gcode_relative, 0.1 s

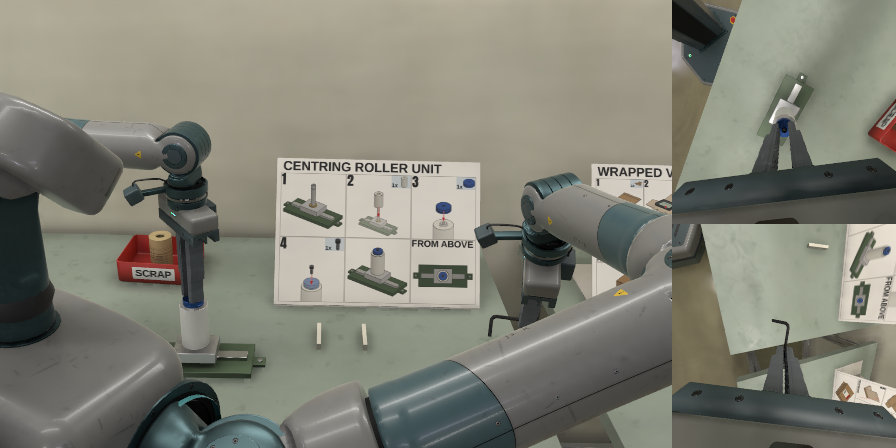R 706 -314 1000, 36 11 -93, 88 28 37, 4. L 532 212 969, 0 0 -100, 42 91 0, 16. Base. Camera -300 -517 1625, 79 43 -43, 49 -87 3

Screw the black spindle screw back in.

T1 G91 G1 X0.0 Y0.0 Z0.0 A0.0 B0.0 C0.0 S0.0
T2 G91 G1 X0.6 Y-0.3 Z0.0 A0.0 B0.0 C12.0 S16.5
